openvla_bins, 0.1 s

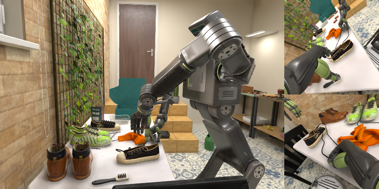R 95 298 1136, 22 67 -71, -96 2 -28, 0, tips 15 37 124, 16 55 126, 7 44 70, -10 40 62, -21 39 56. L 6 179 784, -3 99 14, 26 15 -96, 80, tips 15 1 125, 21 -94 126, 4 -94 126, -13 -95 121, -28 -96 107. Base. Camera 467, 2 -99 -13

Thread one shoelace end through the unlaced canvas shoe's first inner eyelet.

128 128 128 128 128 128 17 128 127 128 128 129 128 128 128 127 128 128 128 128 128 128 128 128 128 128 128 128 213 128 128 128 128 128 128 128 128 128 128 128 128 128 128 128 128 128 128
